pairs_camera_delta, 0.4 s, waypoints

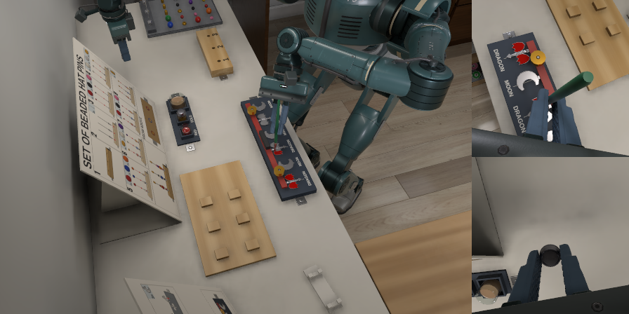R -319 -299 1183, 2 63 78, -37 -72 59, 24. L 100 -69 1003, -15 95 29, -96 -21 20, 7. Base. Camera 843, -3 -63 -78

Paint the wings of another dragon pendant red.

R: position x=+0 y=+0 z=+0 grip=-6 | L: position x=+15 y=-4 z=+4 rotation rx=+0.3 ry=+0.1 rz=+0.1 grip=-7 | base forward=+0 left=+0 turn_left=+0.0
